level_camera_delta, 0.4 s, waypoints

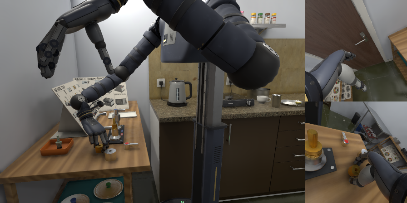R -242 372 745, 0 100 0, 79 0 -61, 47, tips 15 16 125, 24 78 125, 7 78 125, -10 40 66, -22 39 59. L -146 16 376, 0 100 0, 94 0 35, 96, tips 15 12 123, 21 -106 124, 4 -106 125, -13 -107 122, -28 -104 102. Base. Camera 392, 0 22 98, 100 1 0

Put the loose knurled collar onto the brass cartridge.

R499501500501501500482t500509500i500491500m500490500r500500499l500500500 L501500500 B500500500
